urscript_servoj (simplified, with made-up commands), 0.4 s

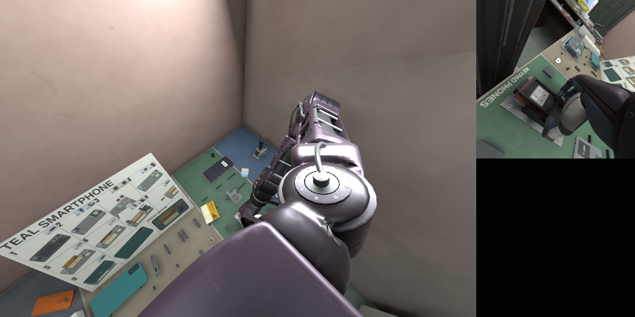R joints 65 64 -144 118 -2 -8 27, 176 -192 28, -1 -5 -100, 0 100 -5, 27, tips 13 12 91, 13 66 92, 5 38 54, -9 35 48, -18 35 44. Torso joints 801. Base. Camera 101 -52 708, 40 -38 -84, -69 -72 0
servoj([1.1262, 1.1099, -2.5072, 2.0666, -0.0387, -0.1435, 0.4765])
rq_move(171)
set_thumb([0.013, 0.012, 0.091])
set_index([0.013, 0.066, 0.092])
set_middle([0.005, 0.038, 0.054])
set_ring([-0.009, 0.035, 0.048])
set_little([-0.018, 0.035, 0.044])
set_torso([0.801])
set_base([0.000, 0.000, 0.0000])

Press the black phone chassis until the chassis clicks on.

servoj([1.1354, 1.1110, -2.5145, 2.0744, -0.0360, -0.1474, 0.4755])
rq_move(163)
set_thumb([0.013, 0.011, 0.091])
set_index([0.013, 0.068, 0.092])
set_middle([0.005, 0.038, 0.059])
set_ring([-0.009, 0.034, 0.053])
set_little([-0.017, 0.033, 0.047])
